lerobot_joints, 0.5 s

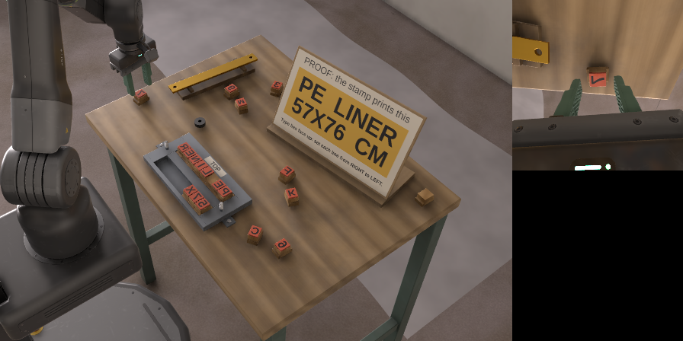R joints -48 39 97 0 43 128, 406 287 54, 0 0 -100, -98 -18 0, 44. Torso joints 429. Base. Camera -72 -870 1114, 39 53 -75, 81 -59 0
{"j1.pos": -48.1, "j2.pos": 39.2, "j3.pos": 97.5, "j4.pos": -0.3, "j5.pos": 43.4, "j6.pos": 127.8, "grip.pos": 40, "t1.pos": 428.7, "forward.pos": 0.0, "left.pos": 0.0, "turn_left.pos": 0.0}

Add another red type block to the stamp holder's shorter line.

{"j1.pos": -48.3, "j2.pos": 42.1, "j3.pos": 98.2, "j4.pos": -0.3, "j5.pos": 39.5, "j6.pos": 131.1, "grip.pos": 40, "t1.pos": 428.7, "forward.pos": 0.0, "left.pos": 0.1, "turn_left.pos": 0.0}
